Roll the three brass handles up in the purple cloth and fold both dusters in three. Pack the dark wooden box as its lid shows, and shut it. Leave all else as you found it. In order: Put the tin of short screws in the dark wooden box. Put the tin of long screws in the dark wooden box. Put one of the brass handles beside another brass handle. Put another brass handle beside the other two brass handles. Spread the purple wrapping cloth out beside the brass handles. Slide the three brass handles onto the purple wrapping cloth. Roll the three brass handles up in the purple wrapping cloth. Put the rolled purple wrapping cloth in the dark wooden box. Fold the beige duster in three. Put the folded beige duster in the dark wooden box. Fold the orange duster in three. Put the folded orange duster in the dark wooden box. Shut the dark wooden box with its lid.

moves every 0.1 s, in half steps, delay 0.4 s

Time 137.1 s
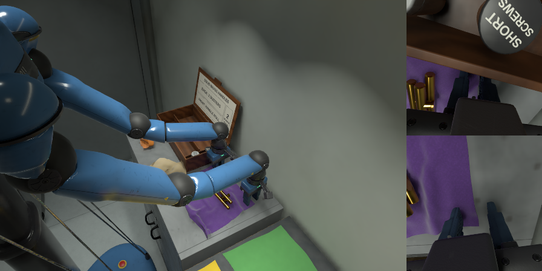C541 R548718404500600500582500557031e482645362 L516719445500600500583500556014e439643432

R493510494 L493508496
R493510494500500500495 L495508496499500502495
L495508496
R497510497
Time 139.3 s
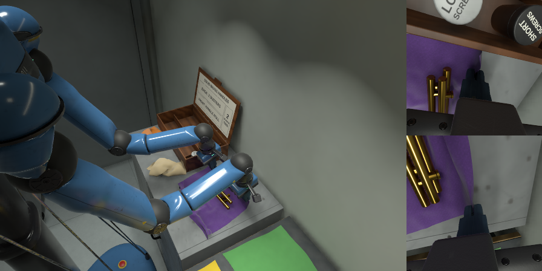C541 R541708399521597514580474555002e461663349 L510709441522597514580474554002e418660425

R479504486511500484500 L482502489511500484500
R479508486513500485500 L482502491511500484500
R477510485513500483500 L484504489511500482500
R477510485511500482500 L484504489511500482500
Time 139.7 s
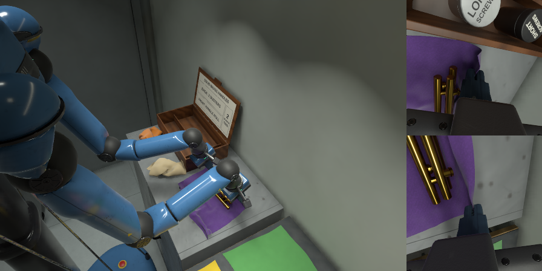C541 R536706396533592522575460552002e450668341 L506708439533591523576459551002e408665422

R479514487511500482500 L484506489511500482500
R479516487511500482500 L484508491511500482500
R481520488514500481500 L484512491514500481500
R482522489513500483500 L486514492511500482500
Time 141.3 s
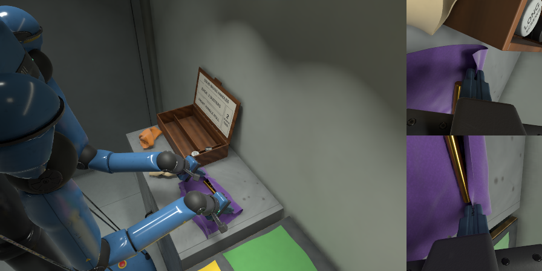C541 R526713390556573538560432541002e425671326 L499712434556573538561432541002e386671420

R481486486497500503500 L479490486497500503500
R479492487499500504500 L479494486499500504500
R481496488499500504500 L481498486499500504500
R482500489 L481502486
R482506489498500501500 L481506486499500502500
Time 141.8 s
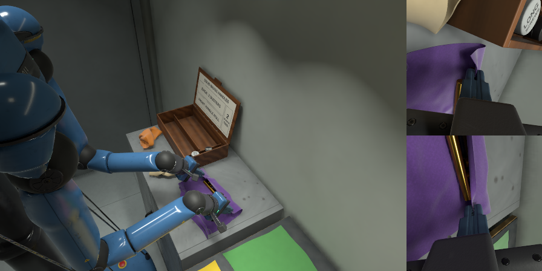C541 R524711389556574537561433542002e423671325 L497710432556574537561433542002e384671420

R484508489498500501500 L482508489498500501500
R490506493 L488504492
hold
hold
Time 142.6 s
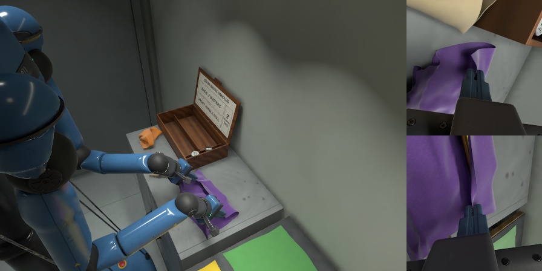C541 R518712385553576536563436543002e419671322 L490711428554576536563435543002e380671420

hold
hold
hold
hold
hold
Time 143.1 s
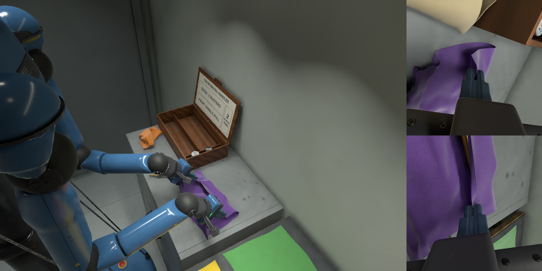C541 R518712385553577536563436543002e419671322 L490711428554576536563435543002e380671420

L498500499499500502500
R493506496496500505500 L493508496498500506500
R488514490493500508500 L490514491495500509500
R486518490493500510500 L488516490493500510500
R488516490493500510500 L488516492493500510500
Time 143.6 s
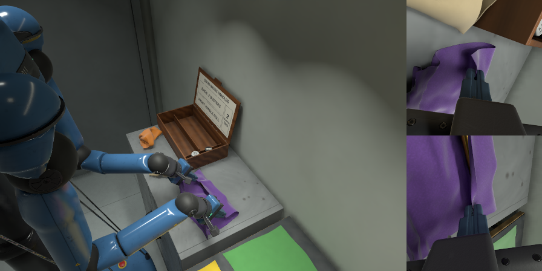C541 R518712385553577536563436543002e419671322 L490711428554577536563436543002e380671420

R493508494496500507500 L492510493
L497502497498500501500
hold
hold
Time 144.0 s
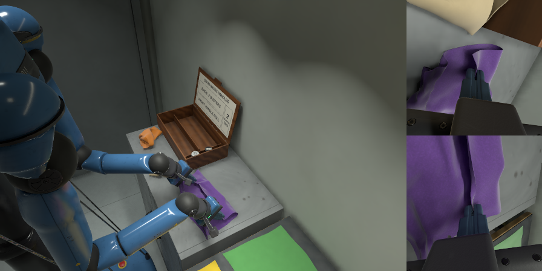C541 R516715383548581533567442546002e419671323 L488714427548581533567442546002e381671420

hold
hold
hold
R500500500500500500515 L500498500500500500514
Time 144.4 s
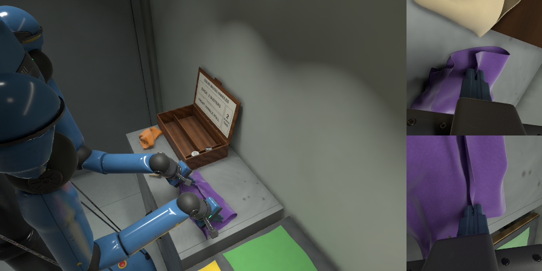C541 R515715383546583532568444547002e420671323 L488715426547583531568444547002e381671420

R500500500500500500508 L500498500500500500508
R500498500
hold
hold
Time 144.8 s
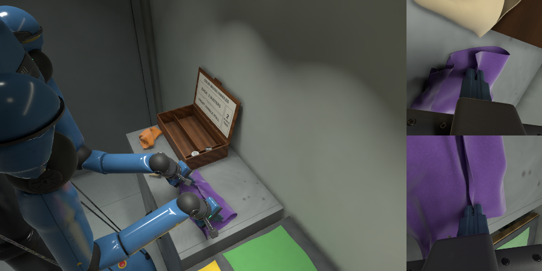C541 R515715383546583532568444547002e420671323 L488715426547583531568444547002e381671420

hold
R500500500500500500510 L500498500500500500510
R498498499 L500496500
R496494499499500502515 L498494499499500502515
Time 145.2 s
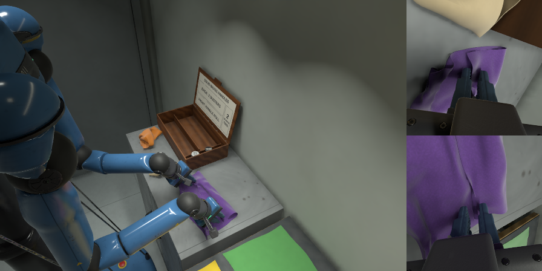C541 R515715383546583532568444547010e420671323 L488715426547583531568444547010e381671420

R489488495494500507500 L490488493496500507500
R482480489490500512512 L481482486492500514505
R475476484489500516500 L476476483489500516500
R472474481489500518507 L474474482489500516507
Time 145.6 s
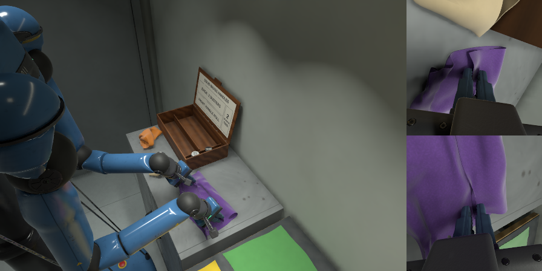C541 R515715383546583532568444547011e420671323 L487715426547583531568444547019e381671420

R472476481489500518500 L474478482486500519500
R477478481489500518507 L478482481486500521507
R481480480486500519500 L480486482485500523500
R481480480486500519506 L482488482485500523506
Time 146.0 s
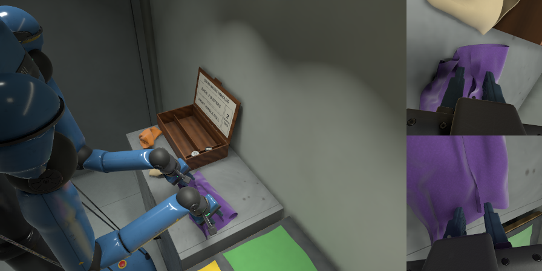C541 R511710380538589526573454550036e421671324 L483710423538589526573454550036e383671419

R481480480486500519500 L484490483485500523500
R485480481489500516500 L486490483486500519500
R491488487493500508500 L490494491492500512500
L497498497
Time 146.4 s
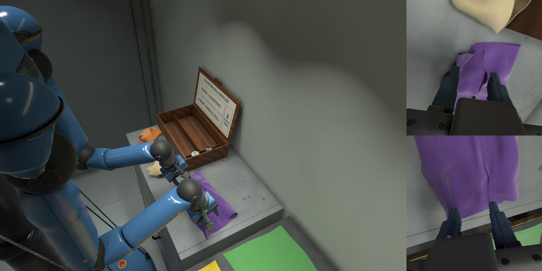C541 R506706376526595517578469554049e425672326 L478706419524596516579472554049e388670419

R498500499499500502500
hold
hold
R489514495493500508488 L481510494496500507493
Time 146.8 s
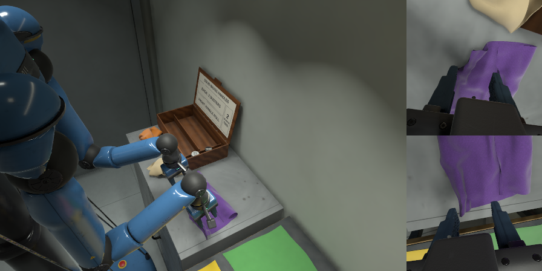C541 R503702372517598511581480556050e428672328 L476705416512599508582485556050e392670419

R481526488487500517476 L462520489490500514486
R481528488486500521500 L463522491489500516500
R484526491487500521500 L476520495490500514500
R491524495492500512500 L494518498493500508500
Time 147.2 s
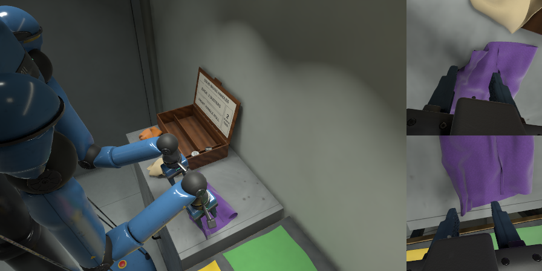C541 R502703372515598510581481556050e429672328 L475705416512599508582486556050e392670419

R499522498 L505518504
R501520498 L510516507
R500518500500500500500 L512516508
R498518499 L515516506
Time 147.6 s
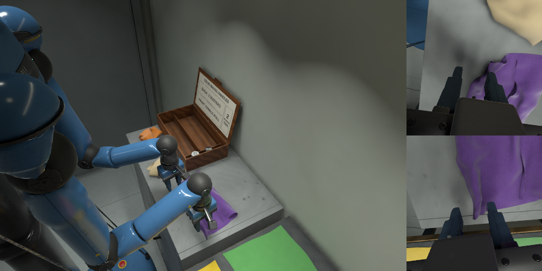C541 R499709370501600501582499557026e432671330 L469710414501600500583499556036e391670420

R500518500 L512518508
R500520500 L512518508
R500520500 L510516507
L505510504
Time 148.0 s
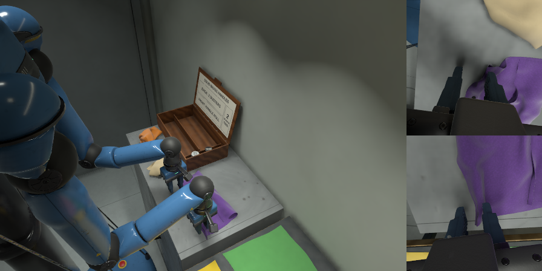C541 R499714370500600500582500557026e431671330 L472714416500600500583500556036e393669420

R498502499
hold
hold
hold
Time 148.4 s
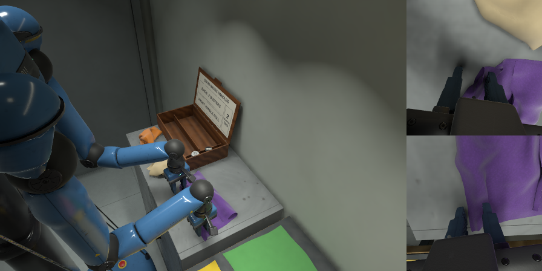C541 R499718370500600500582500557026e431671329 L474718417500600500583500556036e394669420

L500502500
hold
L502502501
L502504501
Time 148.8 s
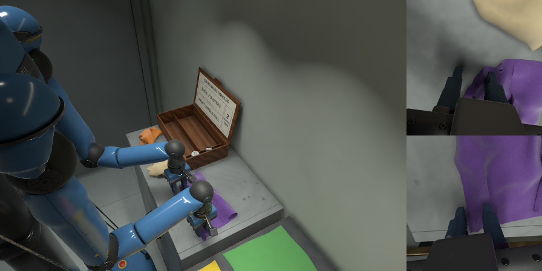C541 R498718370500600500582500557026e431672329 L474718417500600500583500556036e394669420

L503504503
L507504506
L510504507
L514504508
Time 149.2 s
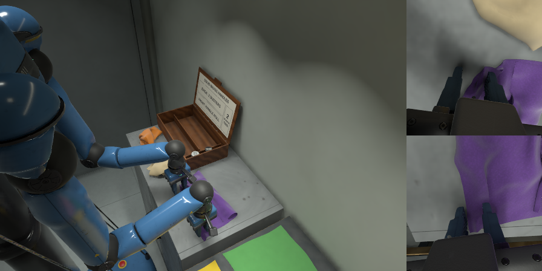C541 R499718370500600500582500557026e431671329 L474718417500600500583500556036e395669420

L516504511
L517504513
L519504514
L519504514
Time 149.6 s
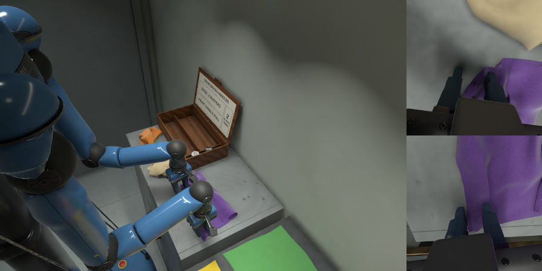C541 R498718370500600500582500557026e431671329 L476718418501600500583500556035e397669420

L512504510
hold
hold
hold
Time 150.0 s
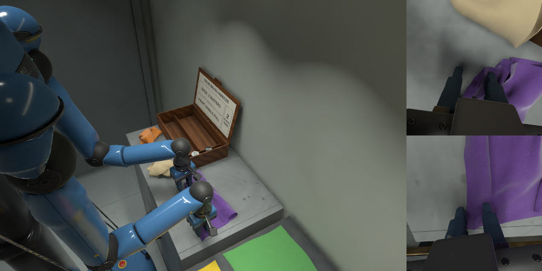C541 R498718370500600500582500557026e431671329 L480718421501600500583499556035e400668421

L500504500
R502502501
R502504501500500500496 L500506500499500502495
L498506499
R502502501500500500490 L496506499500500500489
R501504502500500500490 L497506497
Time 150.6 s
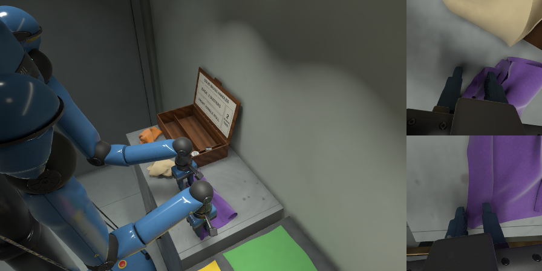C541 R498718370500600500582500557026e431671329 L480718422501600500583499556035e401667421

R501504502499500502496 L495506496499500502482
R502504501 L491506495
R504504501500500500496 L491506495498500501493
L491506495
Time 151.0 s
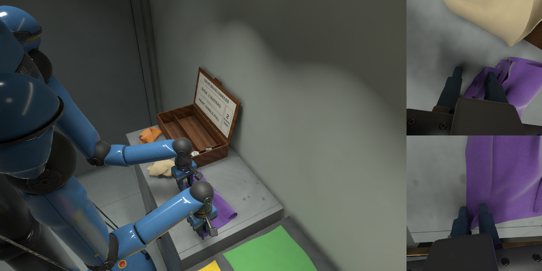C541 R499718370501600500582499557016e431671329 L480718421501600501583499556025e400668421

R502504501498500499497 L491508495499500502496
R504504501 L493508496
L493506496
R502506501
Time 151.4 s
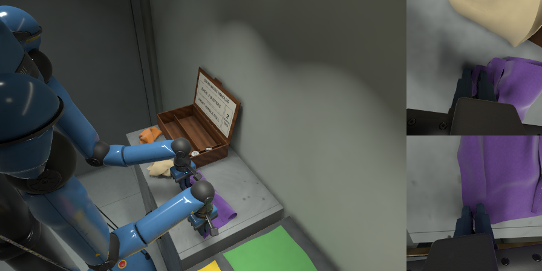C541 R499718370500600500582500557008e431671330 L479718420501600500583499556012e399668421

R502504501
hold
hold
L498508499
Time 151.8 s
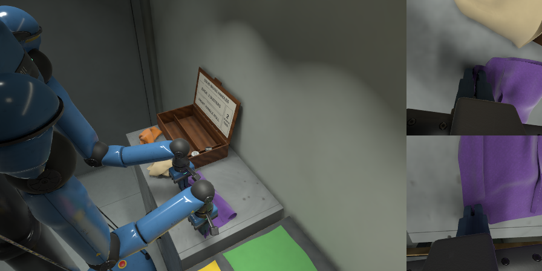C541 R500718370501600500582500557003e432671330 L478718420500600500583500556007e398668421

L498506499
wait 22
R502506501
R502504501
hold
hold
hold
hold
hold
hold
hold
hold
hold
hold
L500508500
hold
L498506499
hold
L500506500
hold
hold
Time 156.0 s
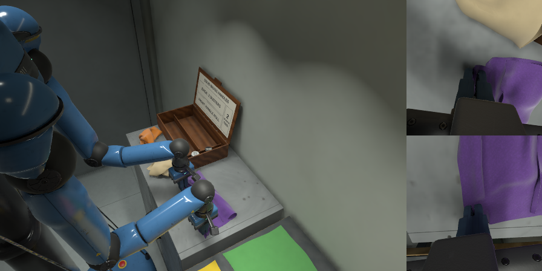C541 R500718371501600500582500557003e432671330 L478718420500600500583500556007e398668421

hold
R502506501 L500508500
hold
R502504501 L500506500
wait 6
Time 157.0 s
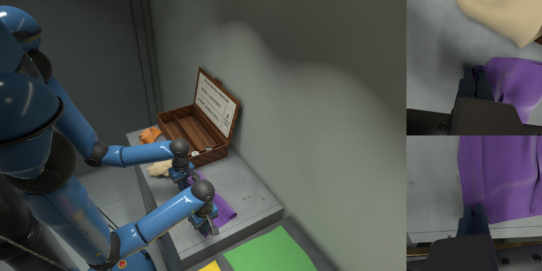C541 R500718371501600500582500557003e432671330 L478718420500600500583500556007e398668420

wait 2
R502496501 L492498493
R502488501 L482490489
R502482501 L481484488
R500478500 L481480488
R500478500 L484478489
R500478500 L486478492
R500478500 L488478492
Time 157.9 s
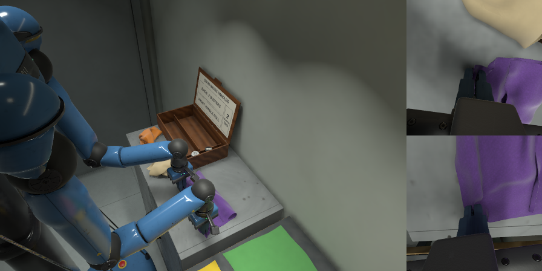C541 R500717371500600500582500557002e432671330 L475717418500600500583500556007e396669420

R500480500 L492480493
R499488502 L495486496
R498496499
hold
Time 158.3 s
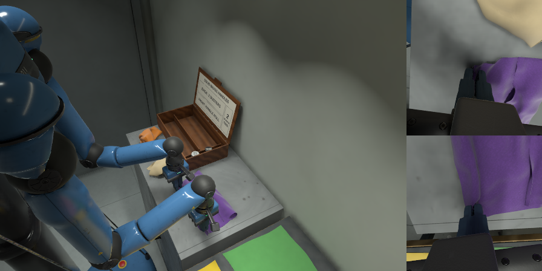C541 R500712371501600500582500557002e433671331 L472712416500600500583500556007e393669420

hold
hold
hold
hold
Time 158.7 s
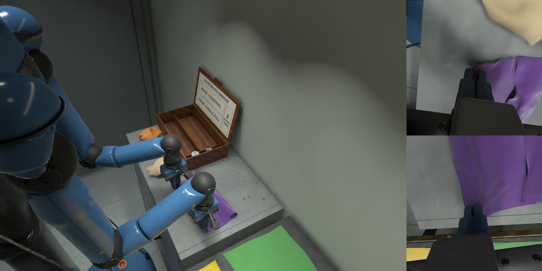C541 R500709371500600499582500557002e434671331 L471710415500600500583500556007e393669420

L500500500
hold
hold
hold
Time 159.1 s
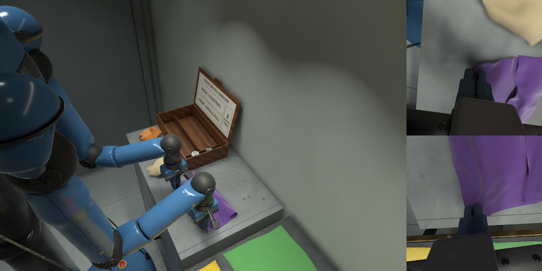C541 R500710371500600499582500557002e434671331 L471710415500600500583500556007e393669420

hold
R507486506504500495500 L505488504504500495500
R514474510509500490500 L512474508508500488500
R519472512510500488500 L516472511508500486500
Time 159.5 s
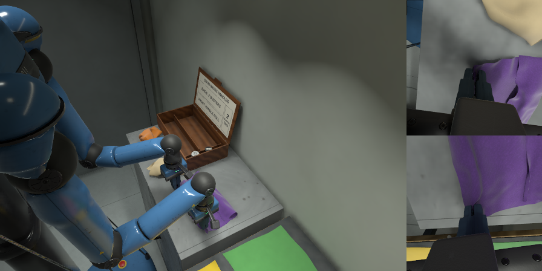C541 R500710371500600499582500557002e434671331 L471710415500600500583500556007e393669420

R521474513508500488500 L517474513508500488500
R523474515508500486500 L519474514510500488500
R526476518510500488500 L523476515510500488500
R528478519507500492500 L528476519507500492500
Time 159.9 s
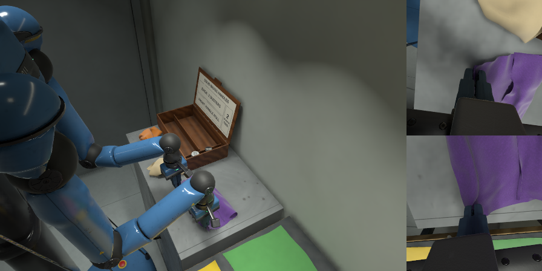C541 R502706372505600504582494557002e434671331 L473706416506600503583493556007e393670420

R532478520504500495500 L531476522504498495500
R535478523 L535478523
R538478526501500496500 L539480524501500496500
R538484526 L539484524
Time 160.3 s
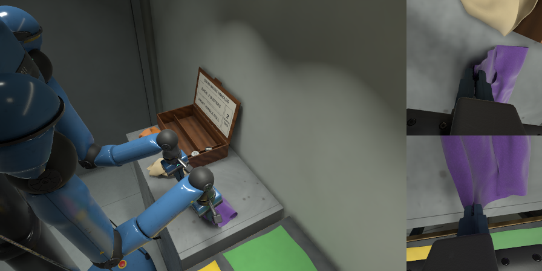C541 R508700376514598510581482556002e435671332 L477701420515598510582482555007e394669419

R537490523502500499500 L537488523502500499495
R535494523499500502500 L535496523500500500500
R534500520497500503500 L533502522497500503500
R531504522496500505500 L532504520496500507500
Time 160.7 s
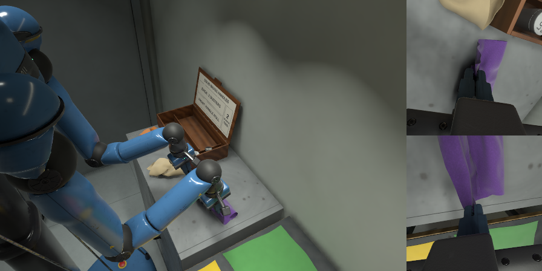C541 R516696381517598511581479556002e443670337 L486696425517598511581479555006e402667420

R531508522496500507500 L532506520496500507500
R532510520496500507500 L532510520496500507500
R530512519494500507500 L530512519494500507500
R530516519493500508500 L530516519493500508500
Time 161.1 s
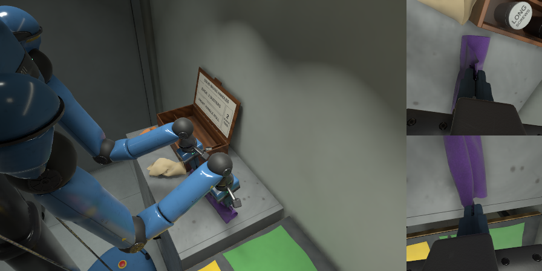C541 R523695386515598510581482556002e452667342 L493696430515598510581482556002e410664422

R528522519493500508500 L528522519493500508500
R526528518493500508500 L526528518493500508500
R523532515493500510500 L523532515493500510500
R518532511493500510500 L518532511493500510500
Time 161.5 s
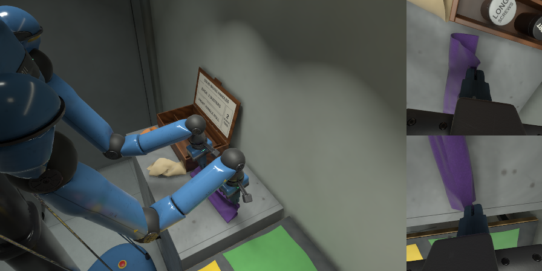C541 R530698390509599506582489556002e461663348 L500698434509599506582489556002e419659425

R512530508493500510500 L512532508493500508500
R507532506493500510500 L507532504493500510500
R501530502495500509500 L504528501493500508500
R500518500 L502516501496500505500
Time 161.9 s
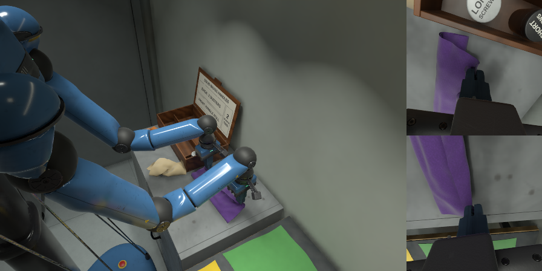C541 R536705394501600500582499557002e469658353 L506705438501600501582499557002e427654428

hold
R500498500498500499500
hold
hold
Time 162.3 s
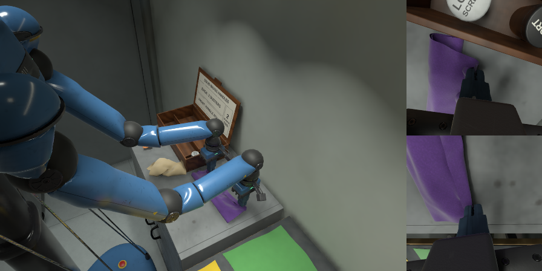C541 R537712395494600496582508557002e473655355 L508712438494600496582508556002e432649429

hold
hold
L500500500
R498502499 L498504499
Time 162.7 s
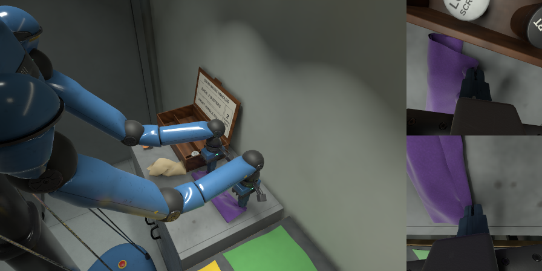C541 R538712395494600495582508557002e473654356 L508712438493600496582508556002e433649429

R495514496503500497500 L494514498501500496500
R491524495506500493500 L493524496505500491500
R493522496507500492500 L495524496507500492500
R497514497507500492507 L497516497507500492514
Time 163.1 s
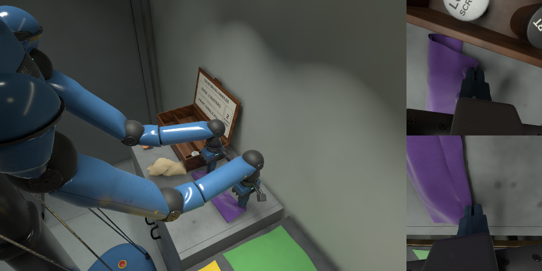C541 R538712395494600495582508557002e473654356 L508712438493600496582508556002e432649429

R502510501 L500508500504500495508
R505504504501500498516 L505504504501500498516
R507502506 L509502505
R512502508 L510502507
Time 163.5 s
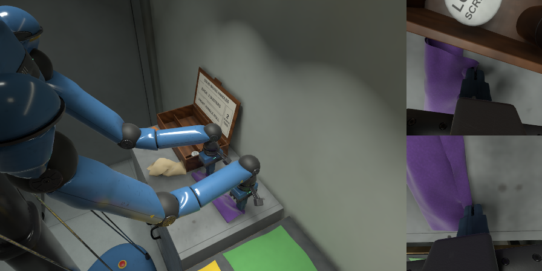C541 R536716394499600499582502557002e468658352 L507717438499600499582502557002e428653428

R516500509 L514500508
R518498511 L518498511
R521498514 L523498515
R524500517 L527498516
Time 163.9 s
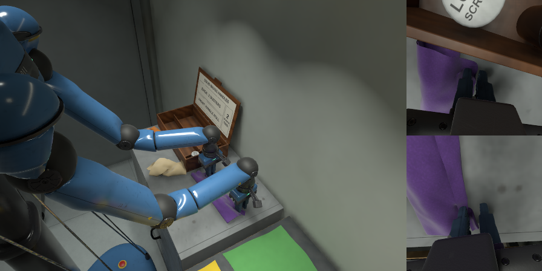C541 R537717395500600500582500557018e470657353 L508718438500600500582500557010e429652428

R526500518 L527500516
R525500516 L525500516
R519500512 L519498512
R512496508500500500511 L512496508500500500511
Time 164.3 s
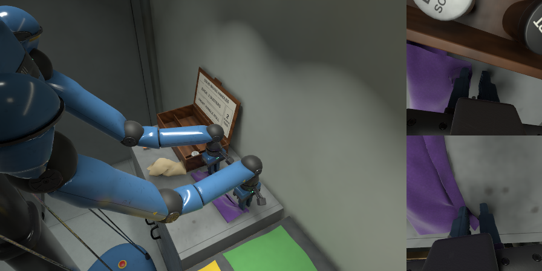C541 R542717398500600500582500557018e475653357 L512718441500600500582500557018e435647430

R506482502503500497500 L505484504503500497500
R501468498504500495522 L502470501504500495522
R498454493504500495500 L501454496504500495500
R498448493504500495500 L503446497504500495500
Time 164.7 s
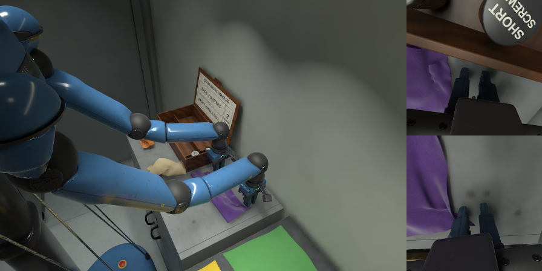C541 R547718401500600499582500557018e480648360 L517718444500600500582500557018e440641432

R497468495 L501468498
L500490500
hold
hold
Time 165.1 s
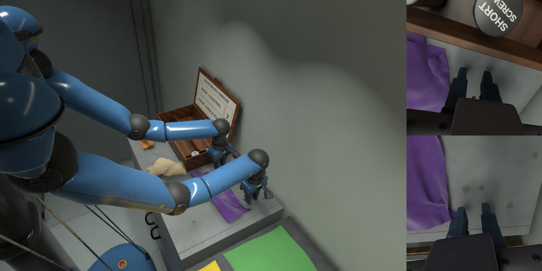C541 R547710400504600502582496557037e477652357 L518710444504600502582496557038e437645431

hold
hold
hold
hold
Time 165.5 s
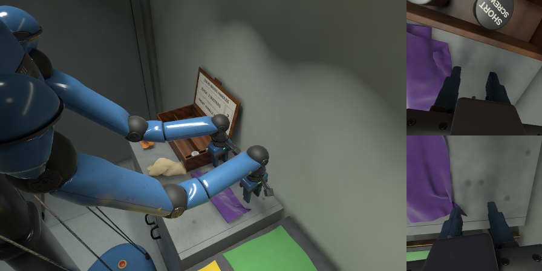C541 R547707400504600503582495557040e476652357 L518707444504600503582495557040e437645431

R502492480507504504513 L494494486500500500510
R502484459516510511526 L489490472499500502520
R501484448519510512500 L486490463
R498486449519510512540 L487492459499500502528
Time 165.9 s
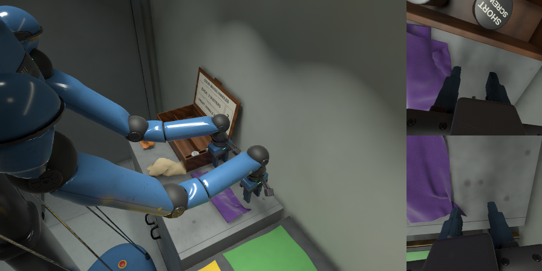C541 R547707400504600503582495557040e476652357 L518707444504600503582495557040e437645431

R493490452517510513500 L486494454
R490492455517508513522 L486496454498500501504
R488494457521504514500 L486500454498502501500
R486498456524500517505 L489502453499502502504
